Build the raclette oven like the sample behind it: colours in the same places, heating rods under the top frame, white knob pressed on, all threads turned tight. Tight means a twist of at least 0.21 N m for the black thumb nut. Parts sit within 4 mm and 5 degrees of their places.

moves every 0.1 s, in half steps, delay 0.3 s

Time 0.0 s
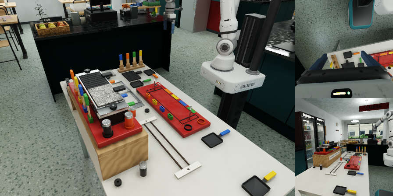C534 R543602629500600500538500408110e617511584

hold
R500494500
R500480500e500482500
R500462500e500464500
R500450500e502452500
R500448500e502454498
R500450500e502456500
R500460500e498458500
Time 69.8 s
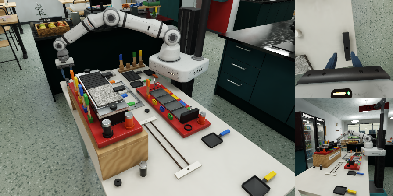C534 R364660552501600500409501459043e447562565

hold
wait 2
R495522484500498500500
R491544470500496500500
R493556474500496500500
R498548490
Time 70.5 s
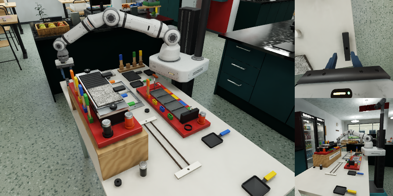C534 R364660551500600500409500459043e446563564

R502536500
R500526500
R500516500
R500506500
hold
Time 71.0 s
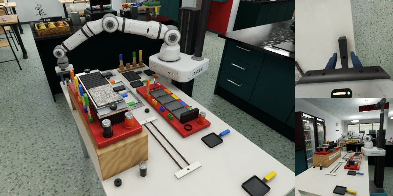C534 R363672547500600500410500457043e444572562

R500498500500500500460
R500500500500500500460
R500500500500500500460
R500500500500500500465
hold
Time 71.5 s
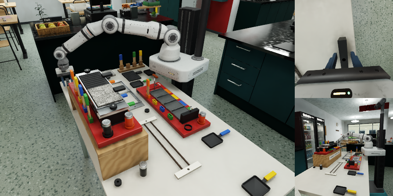C534 R363674547500600500410500457039e444573562

hold
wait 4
R500488500
R504472504
R525450525500494500500
R550436548500488500500
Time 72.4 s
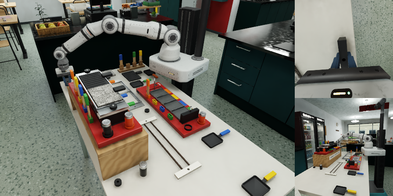C534 R363674547500600500410500457021e444573562

R571434565500486500500
R580442572500484500500
R582450574500482500500
R582450576500482498500
R584450576502482498500
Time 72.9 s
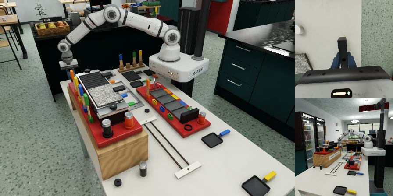C534 R373661557500600500414500450021e452549569

R584450576502482498500
R582450576500482500500
R582450576500482500500
R582450576500482498500
R582450576502482498500
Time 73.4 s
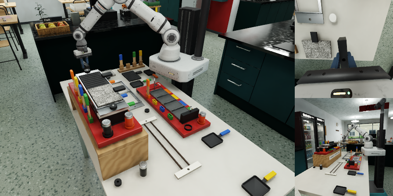C534 R394648576500600500423500436021e467527579

R582450576502482500500
R580452574500482500500
R565460561500486498500
R546470546500490498500
R525484525
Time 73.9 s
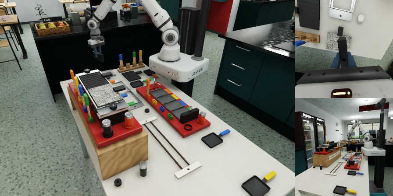C534 R415636596499600500434500425021e485512588

hold
hold
hold
hold
hold
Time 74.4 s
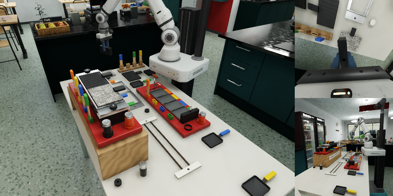C534 R424631604500600500439500421021e490508590

B497500502
B491500505
B485500510
B479500516
B473499522
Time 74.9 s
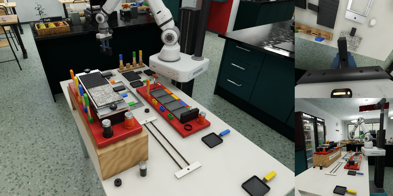C534 R425631605500600500439500421021e491508591

B466499528
B460499533
B456499537
R500498500500498500500 B452499541
B448498544
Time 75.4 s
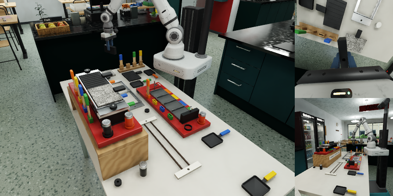C534 R434631610500600500442500418021e501508599

B444498548
R502500502 B442497551
B440497554
B440496554
B440495553
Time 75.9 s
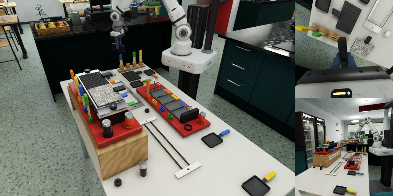C534 R450631619500600500452500413021e518509614

B440495553
B441495550
B443494547
B446494544
B449494540
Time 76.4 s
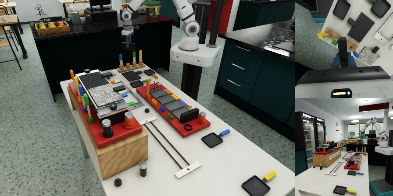C534 R469631627500600500464500407021e536508632

B453494533
B457494527
B462495520
B467495512
R498500502 B474495506
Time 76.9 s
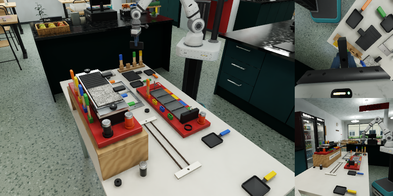C534 R484631634500600500477500403021e550508648

R498500500 B480495502
B486495500
B491494499
hold
hold
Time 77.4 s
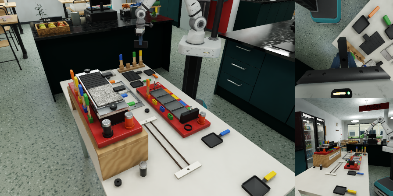C534 R490631640500600500482500402021e555509657

hold
B501500501
B505500506
B512500515
B521501529
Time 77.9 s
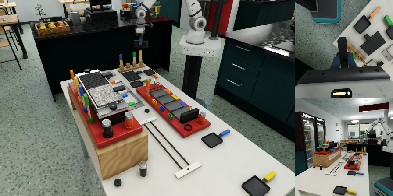C534 R490631640500600500482500402021e555509657

R500500496 B529502546
B536503563
R502500496 B543504576
B548506587
R502498496 B551507593
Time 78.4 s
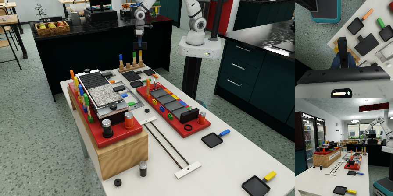C534 R489631623500600500486500401021e554509643

B553508597
B553509596
R502500498 B552511589
R502500498 B548510581
B544513570
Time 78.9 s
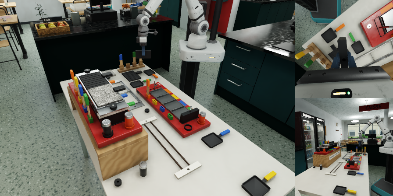C534 R499631572500600500509500400021e558508606

B539515549
R504498500 B530515537
B520515522
R494498506 B511518502
hold
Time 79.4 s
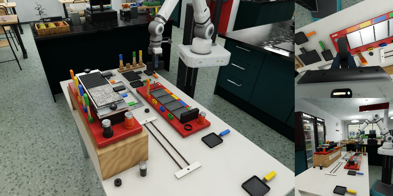C534 R519631527500600501532501405021e568509574

hold
hold
hold
hold
B500500500
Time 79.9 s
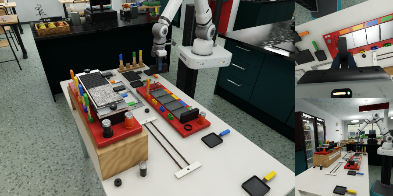C534 R520631523500600500533500406021e569509571

hold
hold
hold
R500498502
hold
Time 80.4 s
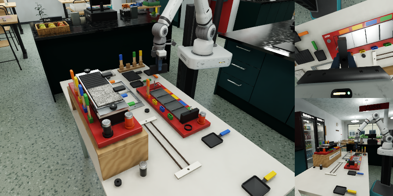C534 R520631522500600500533500406021e569509570

hold
hold
R500498502
R500498502
hold
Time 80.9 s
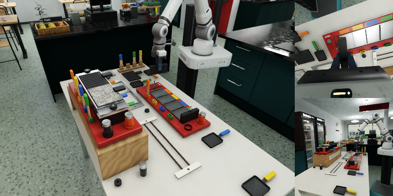C534 R520631523500600500533500406021e569509570

hold
R487518517500488500500
R474536533500478500500
R466546544500472500500
R468542540500474500500
R481526525500484500500
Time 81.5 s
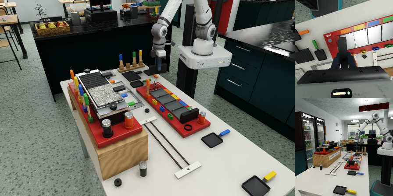C534 R518634526500600500540500408021e566510571

R492510510
hold
hold
hold
hold
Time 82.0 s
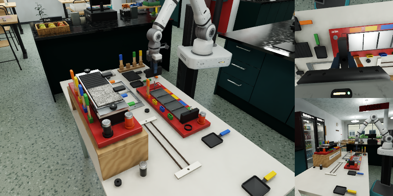C534 R513640532500600500551500414021e561512571

R500498498
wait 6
R502500498
R504504496
R506506496500498500500
R506508496
R506508496
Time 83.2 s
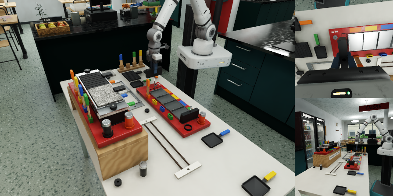C534 R514640531500600500550500414021e561512570

R504510498
R502510500
R500510500
R500510500
R500510500
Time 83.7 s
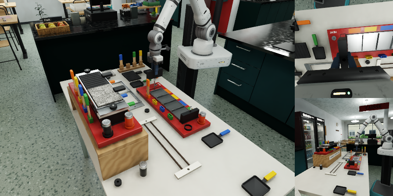C534 R515643530500600500551500414021e560513569

R500508500
hold
hold
hold
R500532500
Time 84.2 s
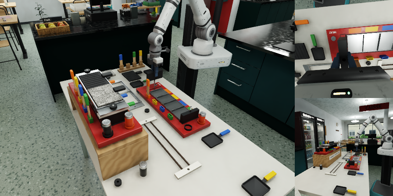C534 R515646530500600500551500414021e559515568

R500566500
R500586500
R500578500
R500556502
R500532500
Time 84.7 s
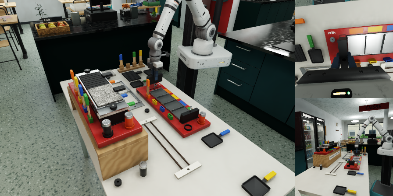C534 R515657530501600500551500414021e554520564

R500518500
R502516500
R500510500
hold
hold
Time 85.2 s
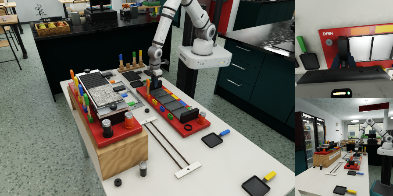C534 R515666530500600500551500414022e549526560

R500500500 B500500500
hold
hold
hold
hold
hold
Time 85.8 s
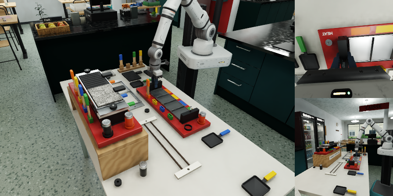C534 R515666530500600500551500414021e549526560

hold
hold
R500500500500500500512
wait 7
R500488500
R500472500
R500434500
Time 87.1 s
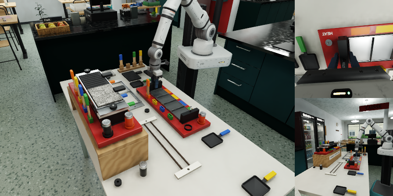C534 R515666530500600500551500414033e549526560

R500400502
R498380502
R490386504500502500519
R452430510500508502500
R415478520498514504500
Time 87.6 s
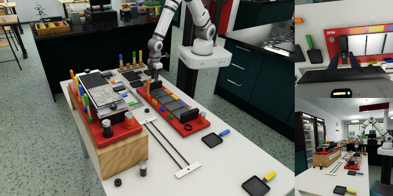C534 R515648531500600500551500414033e558515567

R389518527498518506500
R385530528496518506500
R387536528496518506500
R385538530498518508500
R385538530498518508500
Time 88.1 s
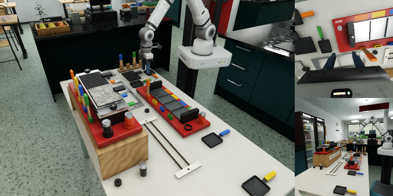C534 R494641535496600498541500409052e552517572

R385536530498518508500
R385536530498518508500
R385538528498518508500
R385538528498518508500
R387536530498518510500
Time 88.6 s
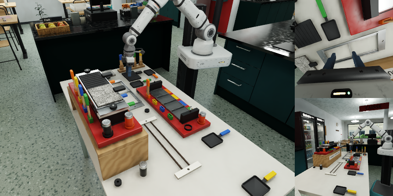C534 R465651543491600498526500403052e535532574

R387536530498518510500
R385536530498518508500
R385538530500518508500
R391536527500518508500
R419526520500514508500
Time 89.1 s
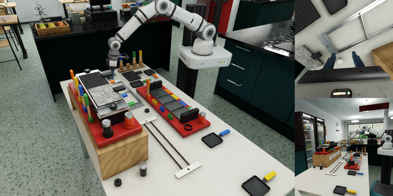C534 R436660550484599498510500400052e520553577

R450516510498508506500
R478506503
hold
hold
hold
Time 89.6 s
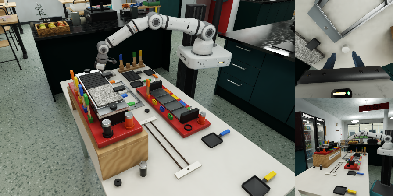C534 R418666554479598500500500400052e512572579

hold
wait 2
R496528492
R491554486
R493560488
R496540494502502500500
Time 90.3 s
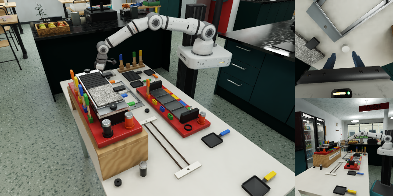C534 R418667554479598500500500400052e512574579

R500524500
R500520500500500500500
R500514500
hold
hold
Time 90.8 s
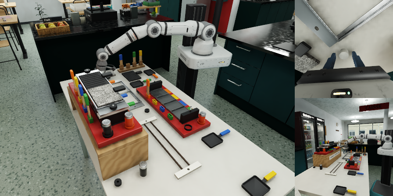C534 R417678552479598501499500400052e510584578

R500498500500500500460
R500498500500500500460
R500498500500500500460
R500500500500500500460
R500500500500500500464
hold
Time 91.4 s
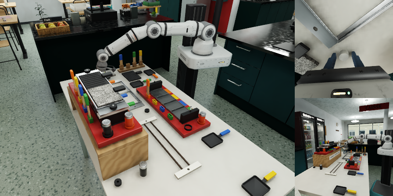C534 R417678552479598500499500400041e510585578

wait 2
R500490500
R506476500500502500500
R530458497500512500500
R562450495500522500500
R590454494500532500500
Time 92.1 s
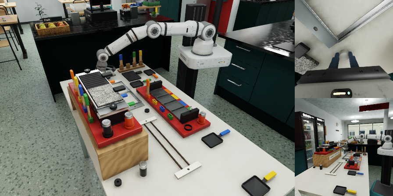C534 R417677552479598500499500400030e511582578

R606466493500538500500
R612476493500542498500
R612478493502542498500
R612480495502542498500
R612480493500542498500
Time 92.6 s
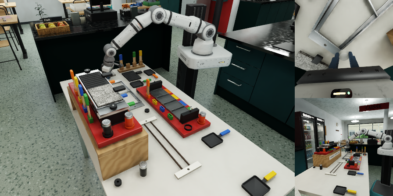C534 R436667551479598505475500403030e520553575

R614480492500542498500
R612478493500542500500
R612478493500542500500
R612478493500542498500
R612478493500542498500
